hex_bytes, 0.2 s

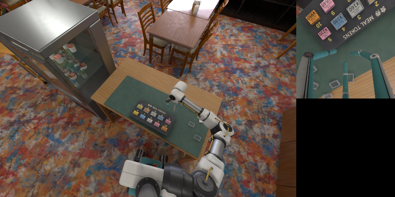R 210 1040 476, -4 100 -6, 9 6 99, 48, tips 0 -42 199, 21 12 199, -21 12 199. Base. Camera 1128, 0 88 48, 100 0 0

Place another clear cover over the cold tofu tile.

6399727ED7C27E55C0B96800800800800800800800800800800800800
